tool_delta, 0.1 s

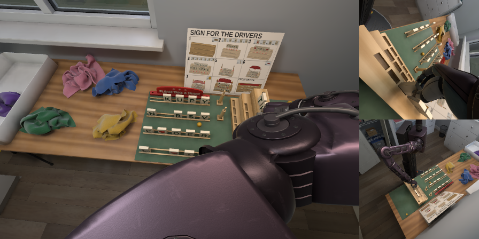R 335 487 247, 29 87 39, -96 27 11, 8, tips 13 31 105, 19 52 104, 3 52 104, -8 34 55, -18 33 50. Base. Head -32 64. Camera 656, 0 90 44, 100 0 0

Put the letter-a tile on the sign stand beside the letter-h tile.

R501499502495502502492t501507498i500497499m500497499r500500500l501500499 B500500500
